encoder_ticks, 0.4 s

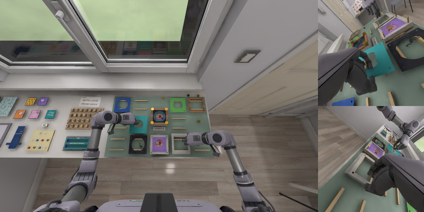R joints -20 31 110 -114 82 96, 248 -205 60, 0 0 -100, 0 100 0, 26, tips 15 26 124, 22 67 126, 5 67 125, -11 40 66, -27 38 59. L joints -2 21 94 -123 84 102, 375 194 52, 0 1 -100, -19 98 1, 11, tips 15 -27 108, 22 -62 110, 5 -45 66, -12 -42 58, -28 -40 53. Torso joints 667. Base. Head 0 69. Camera 216 0 814, 36 0 -93, 0 -100 0
1815,2397,3298,745,2977,3143,26,15,26,124,22,67,126,5,67,125,-11,40,66,-27,38,59,2030,2285,3120,643,3006,3203,11,15,-27,108,22,-62,110,5,-45,66,-12,-42,58,-28,-40,53,667,0,0,2048,2049,2829

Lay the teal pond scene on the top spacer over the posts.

1815,2397,3299,745,2977,3143,26,15,26,124,23,67,125,5,67,125,-12,40,65,-27,38,58,1881,2343,3314,685,2988,3299,0,16,-30,107,22,-59,108,5,-45,66,-11,-42,58,-27,-39,53,667,0,0,2048,2047,2829
